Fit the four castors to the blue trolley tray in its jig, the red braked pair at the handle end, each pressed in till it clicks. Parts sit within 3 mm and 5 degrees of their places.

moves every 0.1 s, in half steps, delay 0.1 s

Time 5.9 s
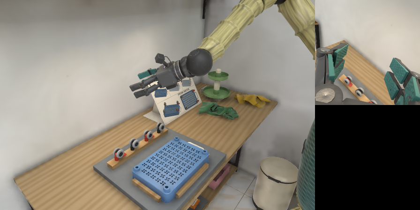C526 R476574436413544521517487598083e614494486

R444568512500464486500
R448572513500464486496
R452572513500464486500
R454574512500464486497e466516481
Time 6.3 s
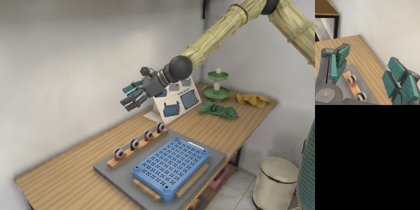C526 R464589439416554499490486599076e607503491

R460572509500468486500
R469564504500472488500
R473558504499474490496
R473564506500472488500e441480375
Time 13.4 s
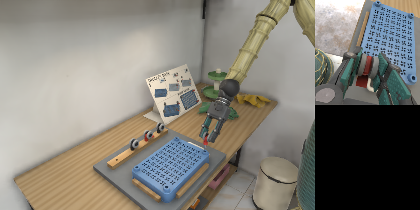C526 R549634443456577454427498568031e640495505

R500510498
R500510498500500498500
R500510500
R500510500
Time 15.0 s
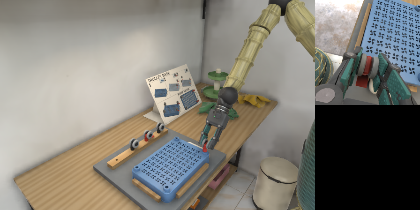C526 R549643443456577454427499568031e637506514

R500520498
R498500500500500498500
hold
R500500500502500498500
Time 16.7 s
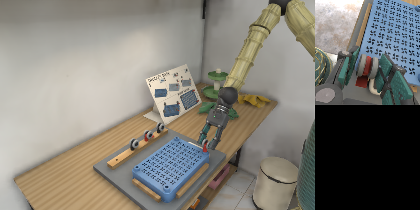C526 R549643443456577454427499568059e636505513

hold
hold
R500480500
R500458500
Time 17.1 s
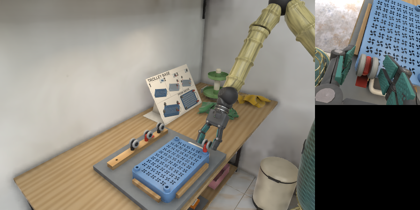C526 R549643443456577454427499568058e637503511

R492440501
R477436509
R446450525
R422472538
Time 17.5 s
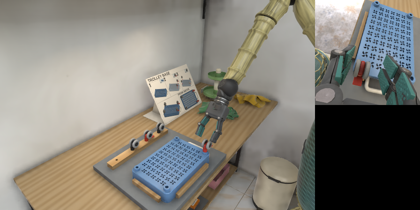C526 R545630444456577454427499568058e638489497

R409490546
R407498548498500502500
R407500546
R407500548
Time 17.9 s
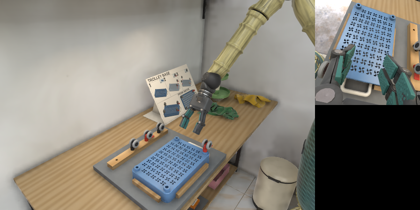C526 R526628454456577453427500568058e625490490

R405500545
R405500545500500502500
R409500546
R409502548500500502500
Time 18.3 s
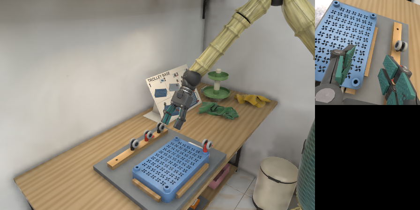C526 R506628465456577453426500567058e611496486

R409510544
R416520541
R435536533498502502500
R454546524
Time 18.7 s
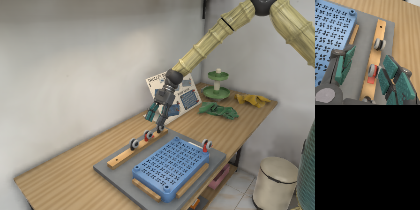C526 R487631474457576452426500567058e599507485

R476546513
R489536505500500502500
R498518500
hold
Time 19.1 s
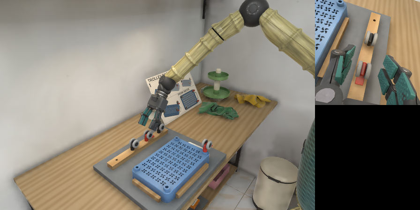C526 R482640477456575451426500567058e595514489

hold
hold
hold
hold
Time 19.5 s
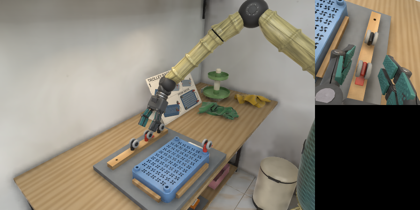C526 R482640477456575451426500567058e595514489

R500522500
R500544498
R498552500
R498544500500500502492
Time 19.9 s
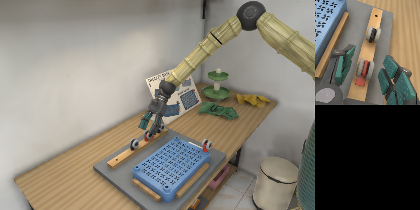C526 R482647477456575451426500567058e593519491

R500532498
R502522500
R500510502
hold
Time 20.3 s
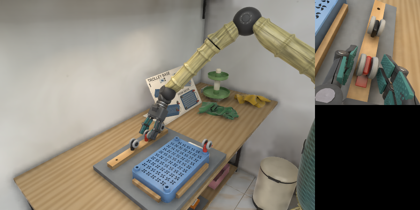C526 R482652477455575451426500567050e592523493

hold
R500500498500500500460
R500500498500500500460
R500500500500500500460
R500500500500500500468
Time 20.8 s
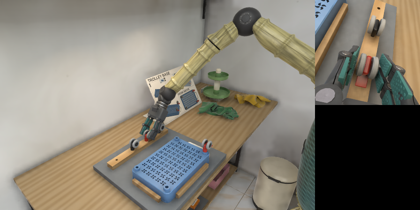C526 R482652477455575451426500567032e592523493

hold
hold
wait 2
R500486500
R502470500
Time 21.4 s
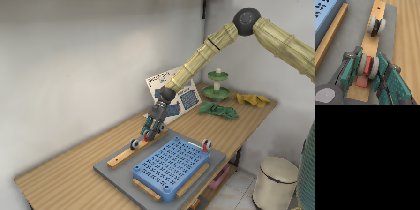C526 R482652477455575451426500567031e592523493

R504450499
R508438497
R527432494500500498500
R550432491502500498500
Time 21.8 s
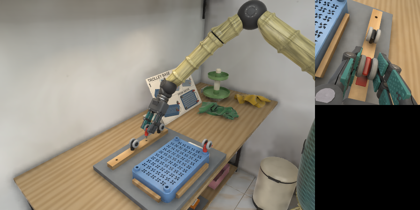C526 R485640476455575451426500567032e597513490

R573448486
R589468482
R594488481500500498500
R592496480501500496500
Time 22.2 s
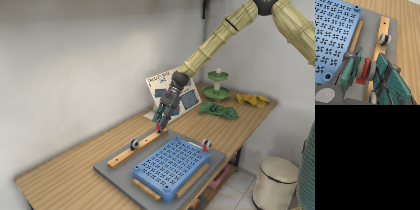C526 R503632473455576453427499568031e611500491

R581502481
R569504485503498496500
R552508491
R535508493
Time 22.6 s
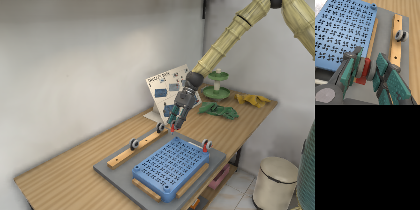C526 R518632469456577453426499568031e620496493

R517506496
hold
hold
R500500498
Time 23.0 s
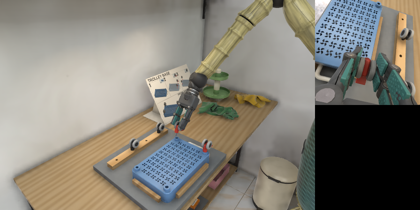C526 R520633469457577453426500567031e622496494

hold
hold
R500500500507500495500
R500502500514500488500
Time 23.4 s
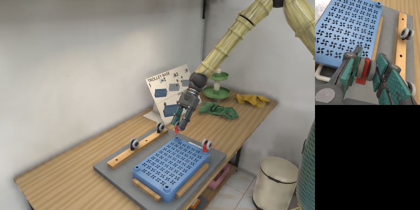C526 R520633469458579455426499567031e620494492

R497502494521500481500
R493504491523500479500
R493504491521500481500
R495504495518500484500
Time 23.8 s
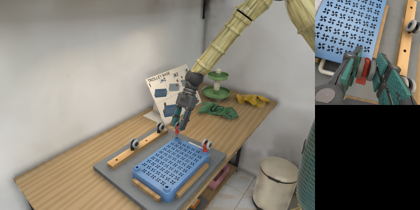C526 R519634468470589467426500567031e608487467

R498504498511500491500
hold
hold
hold
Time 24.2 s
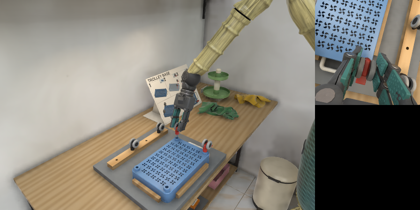C526 R519635467473592471426499567031e605487459

hold
R498502500
R498506502498498500500
R500510502
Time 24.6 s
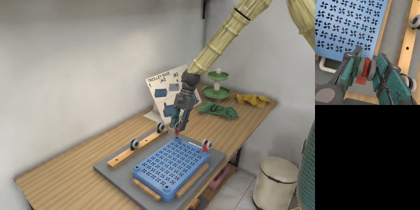C526 R518635467474592470425500567031e604487460

R500510500500500500500
R500510498
R500510498
R500512500
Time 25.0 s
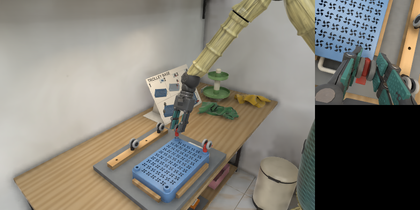C526 R519638467474592471425500567031e603489461

R500512502
R500510500
R500510500
R500510500
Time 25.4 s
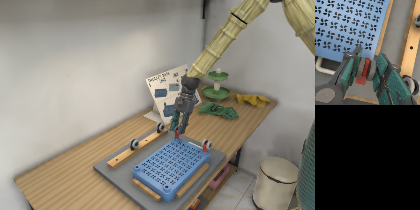C526 R518640468474592470425500567031e602490463

R500512500
R500514500
R500518500
R500522500
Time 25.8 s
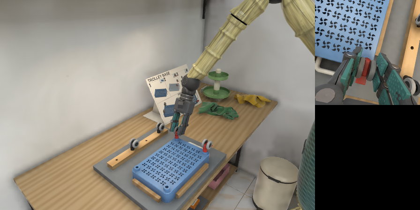C526 R519641468473591470425500567031e602491465

R498502500500500500500
hold
hold
hold
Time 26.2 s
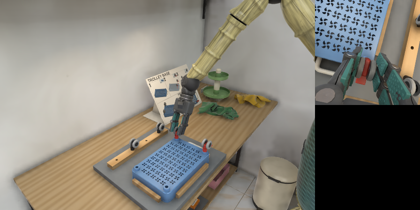C526 R518641468473591470425500567031e602491465

hold
hold
R500496498502500498500
R502494498
hold
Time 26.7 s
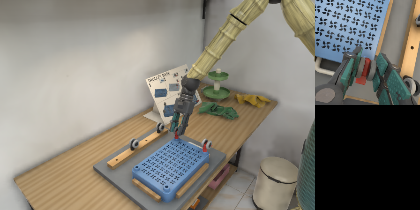C526 R518640468473592470425500567031e602490463

hold
R500498500
hold
hold
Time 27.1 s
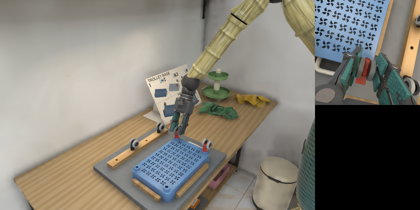C526 R518640467473592470425500567031e602490463

hold
R500502500500500500527
hold
hold
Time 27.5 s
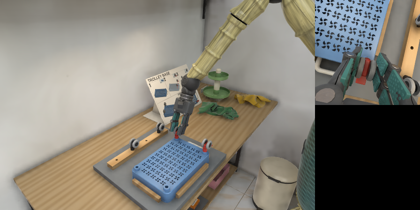C526 R518640468473592470426500567048e602490464

hold
hold
hold
R502478500
